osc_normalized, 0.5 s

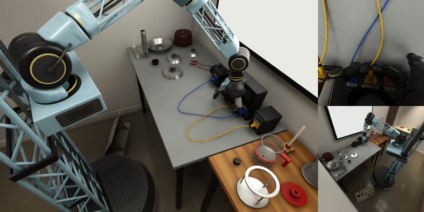R 758 -215 841, 2 -9 -100, 26 96 -8, 0, tips 0 -14 158, 30 105 171, 0 9 160, -30 105 171. Base. Camera 119 -599 1562, 33 61 -72, 84 -54 -6

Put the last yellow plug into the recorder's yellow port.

[0.069, -0.003, 0.012, -0.023, -0.100, 0.122, 1.00, 0.000, 0.007, -0.004, 0.000, 0.020, -0.013, 0.000, -0.007, -0.006, 0.000, 0.021, -0.014, -0.002, 0.000, 0.000]
